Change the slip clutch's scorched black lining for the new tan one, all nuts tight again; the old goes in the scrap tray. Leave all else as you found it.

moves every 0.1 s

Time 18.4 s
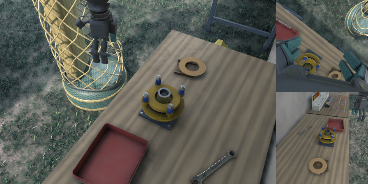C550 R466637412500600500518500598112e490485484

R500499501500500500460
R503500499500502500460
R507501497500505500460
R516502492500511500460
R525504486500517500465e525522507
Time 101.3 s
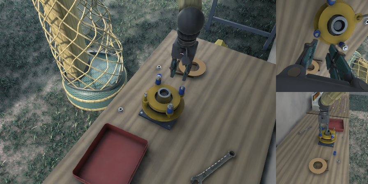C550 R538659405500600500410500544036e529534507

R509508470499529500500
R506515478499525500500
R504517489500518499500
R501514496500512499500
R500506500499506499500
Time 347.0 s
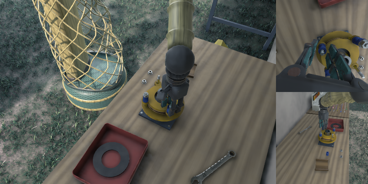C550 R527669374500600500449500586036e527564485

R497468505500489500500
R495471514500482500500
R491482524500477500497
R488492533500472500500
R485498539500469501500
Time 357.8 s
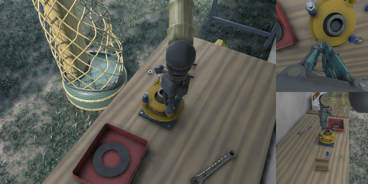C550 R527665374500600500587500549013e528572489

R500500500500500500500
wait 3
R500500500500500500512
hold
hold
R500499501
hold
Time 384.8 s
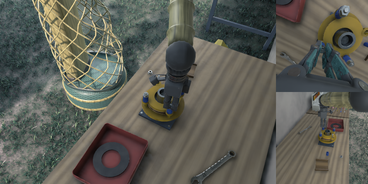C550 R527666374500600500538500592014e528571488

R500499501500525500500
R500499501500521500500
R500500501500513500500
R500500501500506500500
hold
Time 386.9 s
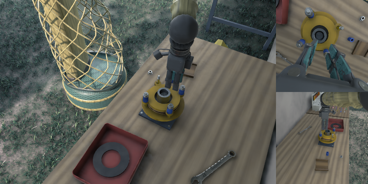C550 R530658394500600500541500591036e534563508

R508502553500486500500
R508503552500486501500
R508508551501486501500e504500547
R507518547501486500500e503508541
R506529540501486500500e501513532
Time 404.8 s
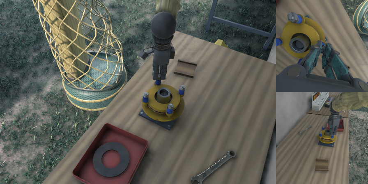C550 R518665411501600500506500600013e536556518

R500501499500552501500e501507502
R500501499500552501500
R499501499500552501500
R499501499500552501500
R499501499500537501500
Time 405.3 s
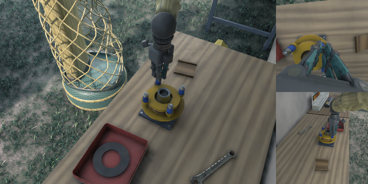C550 R518666411500600500584500555013e536558518

R499501499500516500500
R499501499500504500500
hold
R500500500500500500500
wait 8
R500500500500500500512
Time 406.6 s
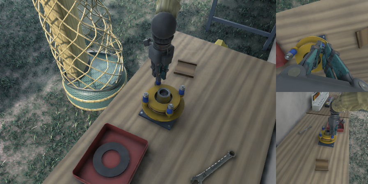C550 R518666411500600500587500549013e536558519

hold
hold
hold
R500499501500492500500
R500499501500473500500
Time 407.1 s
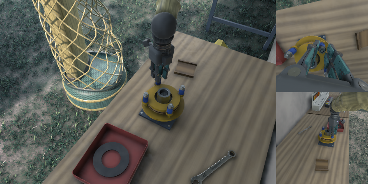C550 R518666411500600500582500557025e536558518

R500499500500457500500
R500499500500450500500
R500499500500449500500
R500499501500449499500e500498501
R500500501500449499500
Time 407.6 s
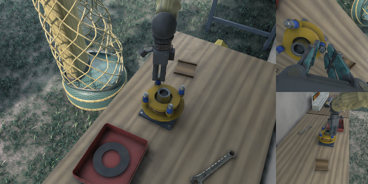C550 R518665411500600500504500600025e536556518

R500500501500449500500
R500499500500449500500
R499499500500449500500
R499500500500449500500
R500500501500449499500
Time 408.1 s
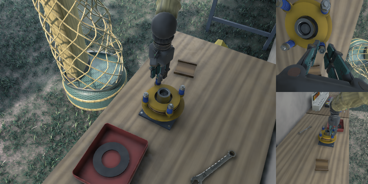C550 R518666411500600500427500569025e535554517

R500499501500449499500
R499499500500449500500
R500500500500449500500e499497497
R500500501500449500500
R500499501500449500500
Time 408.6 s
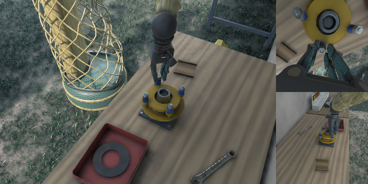C550 R518666411500600500402500481025e534551515

R500499500500450499500
R500499500500449499500
R500500501500449500500
R500500501500449500500e499495499
R500499500500449500500
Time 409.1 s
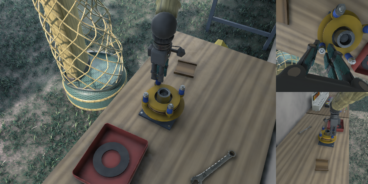C550 R518666411500600500467500406025e533547513

R499499500500449500500
R499499500500449500500
R500500501500448499500
R500499501500447500500
R500499500500447500500
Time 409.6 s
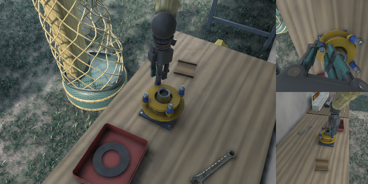C550 R517666411500600500559500419025e532542510

R500499501500449500475
R500499500500467500500
R500500501500487500500
hold
R500500500500503500500
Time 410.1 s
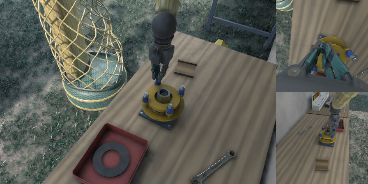C550 R518665411500600500586500449013e530538508

R499500500500520500500e503508504
R499500500500540500500
R499500500500551501500
R499500500500554501500
R499500500500554500500
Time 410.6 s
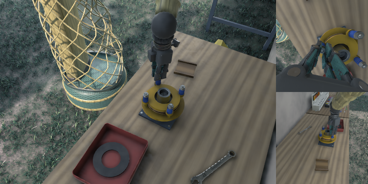C550 R518666411500600500525500403013e532543511

R499500500500553500500
R499500500500552501500
R499500500500552501500
R499500500500552501500
R499500500500551501500
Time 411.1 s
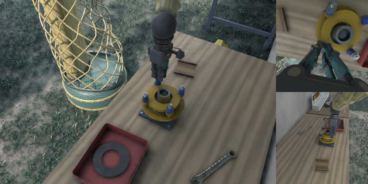C550 R518666411500600500442500418013e533547513

R499500500500551501500
R499500500500552501500
R499500500500552501500
R500500500500551501500
R500500500500551501500
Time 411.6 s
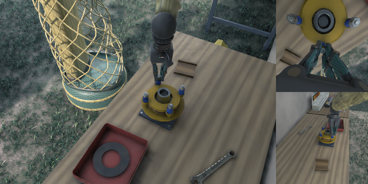C550 R518666411500600500400500500013e534551515

R500500500500551501500e502510504
R499500500500551501500
R499500500500551501500
R499500500500551501500
R500500500500551501500
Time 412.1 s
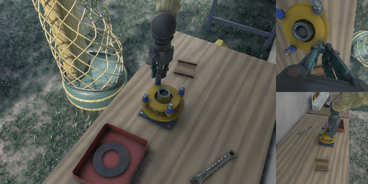C550 R518666411501600500449500586013e535554517

R500500500500551501500
R500500500500551501500
R500500500500551501500
R500500500500551501500
R500500500500551501500
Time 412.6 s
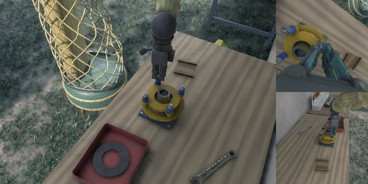C550 R518666411500600500540500591013e536556518

R500500500500551500500
R500500500500551500500e501507502
R500500500500540501500
R500500500500520501500
R500500500500505500500
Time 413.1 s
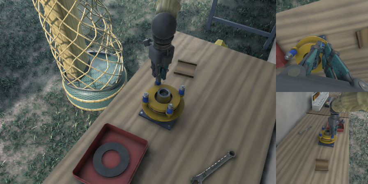C550 R518666411500600500588500548013e536559519

hold
hold
R500500500500500500512
hold
hold
hold
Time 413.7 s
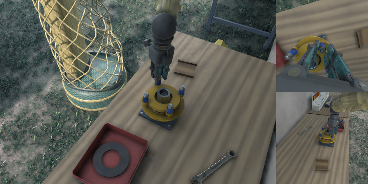C550 R518666411500600500588500548025e536559519

R500499501500488500500
R500499501500468500500
R499499500500454500500
R499499500500450499500
R500499500500449499500
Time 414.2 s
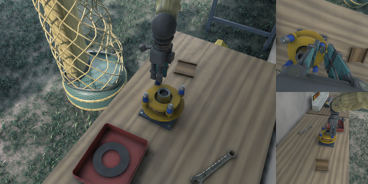C550 R518666411500600500546500589025e536557518

R501500501500449500500
R501500501500449500500e500500500
R500499501500449500500
R499499500500449499500
R499500500500449499500
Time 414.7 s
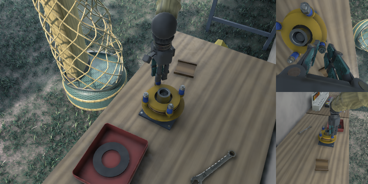C550 R518666411500600500463500593025e535555517

R499500500500449500500
R500499501500449500500
R500499501500449500500e500498500
R500499500500449499500
R500500500500450499500
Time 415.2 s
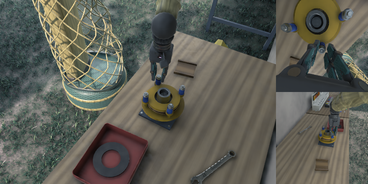C550 R518666411500600500401500515025e535553516

R500500500500449500500
R500500501500449500500
R500499501500449500500
R499499501500449499500
R500499501500449499500
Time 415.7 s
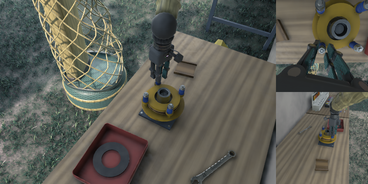C550 R518666411500600500430500428025e534549514

R500499500500449500500
R500499500500449500500
R500500500500449500500e498495497
R499500500500449500500
R500499501500449500500
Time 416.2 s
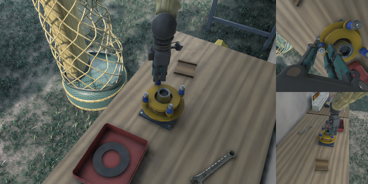C550 R518666410500600500518500402025e533545512

R500498501500449499500
R500499501500448499500
R500500500500451500475
R500500500500469500500
R500500500500489500500
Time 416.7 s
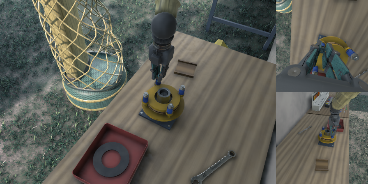C550 R518666411500600500585500447014e530539509

hold
R500499500500504500500
R500499500500522500500
R499499500500542501500
R499499500500552501500
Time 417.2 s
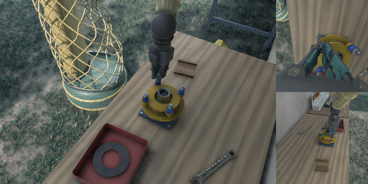C550 R518666411500600500566500425013e531541510

R499499500500554501500
R499499500500554501500
R499499500500552501500
R500499500500552501500
R500499500499552501500
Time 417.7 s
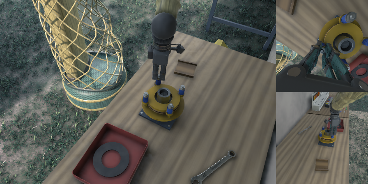C550 R518666411500600501485501401013e533546512

R499500500499552501500
R499500500500552500500
R499500500500551500500
R499500500500551501500e503511506
R500500500500552501500
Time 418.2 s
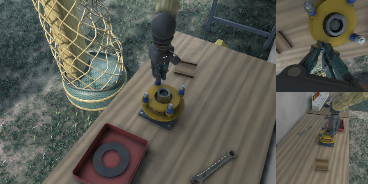C550 R518666411501600500411501455013e534551515

R500500500500552501500
R500500500500551501500
R499500500500551501500
R499500500500551501500
R499500500500551501500
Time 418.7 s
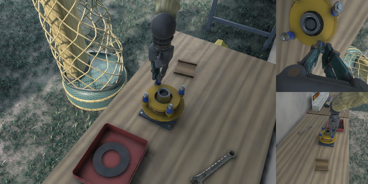C550 R518666411501600500412500547013e535554516

R500500500500551501500
R500500500500551501500
R500500500500551501500
R500500500500551501500
R500499500500551501500e501506502
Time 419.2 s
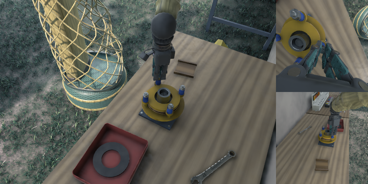C550 R518666411500600500496500600013e535556517

R500499500500551501500
R500499500500551500500
R500499500500551500500
R500499500500551501500
R500499500500538501500
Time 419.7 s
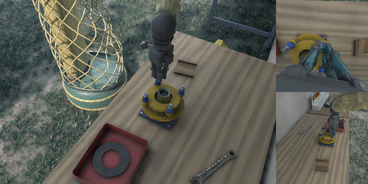C550 R518666411500600500573500569013e536558518

R500499500500517500500
R500499500500504500500
hold
R500499500500500500512
hold
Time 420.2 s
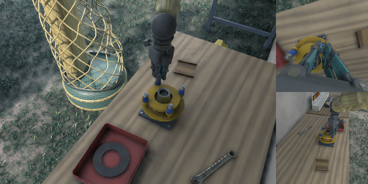C550 R518666411500600500588500548017e536558518

hold
hold
hold
R500500501500486500500e501504503
R500500500500466500500
R499500500500453500500
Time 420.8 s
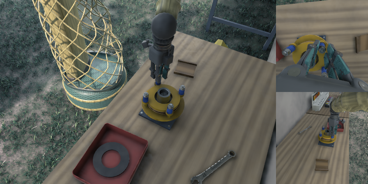C550 R518666411500600500574500567025e536559519

R499499500500450499500
R500499501500449499500
R500499501500449500500
R500500501500449500500
R500500501500449500500
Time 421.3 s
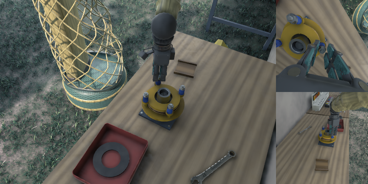C550 R518666411500600500489500599025e535556517

R500500500500449499500e500499501
R500499500500449499500
R500499500500449500500
R500499500500449500500
R499500500500449500500
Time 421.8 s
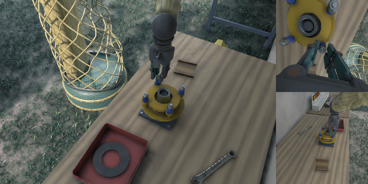C550 R518666411500600500413500549025e535555517

R499499501500449499500
R500499501500449499500
R500499501500449500500
R500500500500449500500
R500500500500449500500
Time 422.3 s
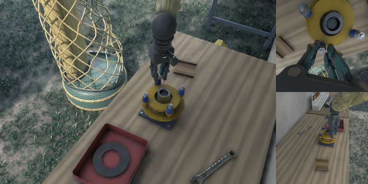C550 R518666411500600500406500466025e534551515

R500499500500449500500
R500499501500449499500e499495499
R500499501500449499500
R500500501500449500500
R500499500500449500500
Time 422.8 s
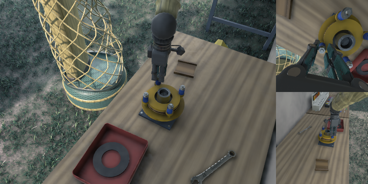C550 R518666411500600500482500402025e533548513

R499499500500449500500
R499500500500449500500
R500500501500449500500
R500499501500448500500
R500499501500452500475
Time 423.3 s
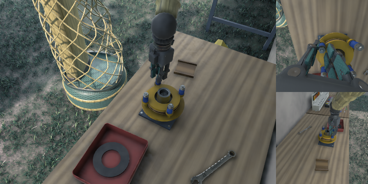C550 R518666410500600500570500428025e532542510

R500499501501471500500
R500499500500490500500
hold
R499500500500505500500
R499500500500524500500
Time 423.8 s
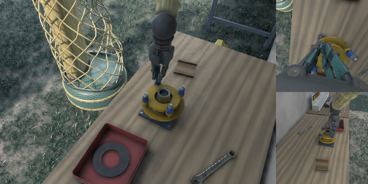C550 R518666411500600500585500447013e531541509

R499500500500543500500
R499500500500552500500
R500500500500553500500
R500500500500552501500e504513507
R500500500500552501500
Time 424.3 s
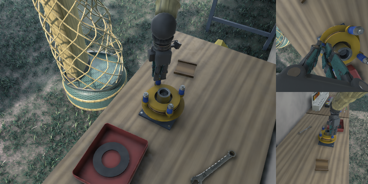C550 R518666411500600500522500403013e533546512

R499500500500552501500
R499500500500552501500
R499500500500552501500
R499500500499552501500
R499500500499552501500
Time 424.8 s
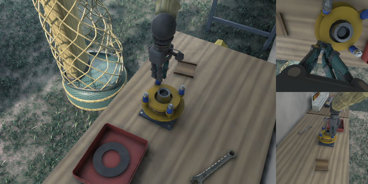C550 R518666411500600500427500432013e534550514

R500500500500552501500
R500500500500551501500
R499500500500551501500
R499500500500552501500
R500500500500552501500
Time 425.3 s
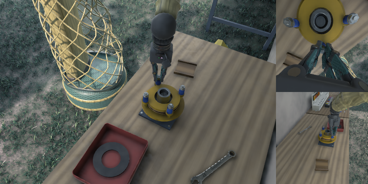C550 R518666411500600500400500510013e535553516

R500500500500552501500
R500500500500551501500e502509505
R500500500500551501500
R500500500500551501500
R499500500500551501500
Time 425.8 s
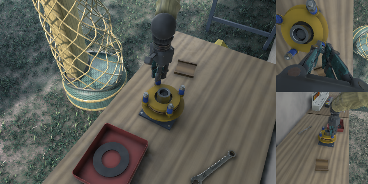C550 R518666411500600500459500591013e535556517

R500500500500551501500
R500500500500552501500
R500500500500551501500
R500500500500551501500
R500500500500551501500
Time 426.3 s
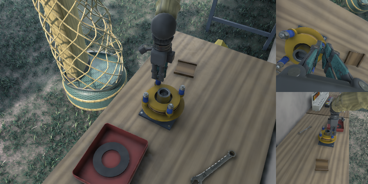C550 R518666411500600500542500591013e536557518

R500500500500551501500
R500500500500538500500
R500500500500517500500
hold
hold
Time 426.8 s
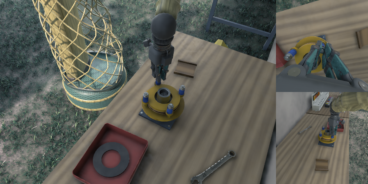C550 R518666411500600500587500549013e536558518

R500499500500500500512
hold
hold
hold
R500500501500495500500
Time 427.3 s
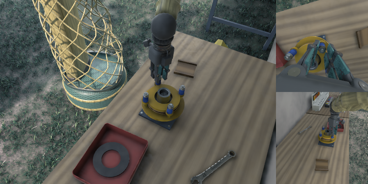C550 R518666411500600500587500548025e536558518

R500500501500477500500e501504503
R500500500500459500500
R500500500499450500500
R499499500500449500500
R499499501500449500500
